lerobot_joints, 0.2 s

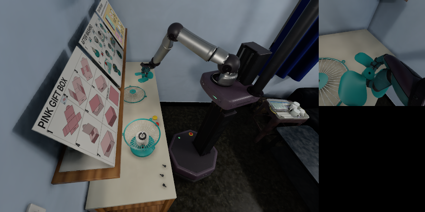R joints 49 74 -18 77 0 -7 40, 370 -563 136, 14 -2 -99, 9 -100 4, 31, tips 14 23 124, 23 71 125, 6 68 125, -10 43 56, -22 41 51. Torso joints 895. Base. Camera 730 540 957, -30 -62 -73, -93 37 8
{"j1.pos": 48.6, "j2.pos": 74.2, "j3.pos": -17.7, "j4.pos": 76.7, "j5.pos": 0.2, "j6.pos": -6.9, "j7.pos": 39.5, "grip.pos": 33, "thumb_x.pos": 14.4, "thumb_y.pos": 23.1, "thumb_z.pos": 124.1, "index_x.pos": 23.3, "index_y.pos": 71.2, "index_z.pos": 125.4, "middle_x.pos": 6.1, "middle_y.pos": 67.7, "middle_z.pos": 124.6, "ring_x.pos": -10.4, "ring_y.pos": 42.6, "ring_z.pos": 55.8, "little_x.pos": -21.9, "little_y.pos": 41.5, "little_z.pos": 50.7, "t1.pos": 895.5, "forward.pos": 0.0, "left.pos": 0.0, "turn_left.pos": 0.0}

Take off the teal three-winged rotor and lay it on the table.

{"j1.pos": 53.9, "j2.pos": 82.6, "j3.pos": -18.2, "j4.pos": 62.6, "j5.pos": 2.7, "j6.pos": -0.8, "j7.pos": 39.2, "grip.pos": 18, "thumb_x.pos": 16.2, "thumb_y.pos": 33.3, "thumb_z.pos": 122.1, "index_x.pos": 22.5, "index_y.pos": 64.7, "index_z.pos": 124.2, "middle_x.pos": 6.1, "middle_y.pos": 64.7, "middle_z.pos": 123.6, "ring_x.pos": -10.2, "ring_y.pos": 42.5, "ring_z.pos": 55.8, "little_x.pos": -21.5, "little_y.pos": 41.4, "little_z.pos": 50.7, "t1.pos": 896.2, "forward.pos": -0.1, "left.pos": 0.2, "turn_left.pos": 0.0}
